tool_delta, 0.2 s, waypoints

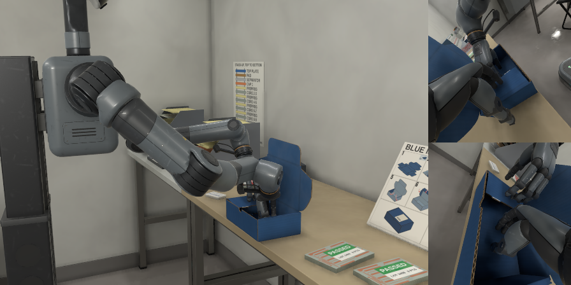R 156 523 1408, 8 100 3, 2 -3 100, 33, tips 17 21 124, 26 70 125, 6 70 124, -15 71 121. L 107 463 1529, 0 100 0, -39 0 92, 73, tips 17 9 123, 27 -81 125, 6 -80 124, -16 -84 121. Base. Camera 1344, 0 18 98, 100 2 0

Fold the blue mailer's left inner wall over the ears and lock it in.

R501500512498501500485t500507499i500500500m500499501r500500500 L495496517500500500496t500501501i500505500m500505500r500505500 B500500500
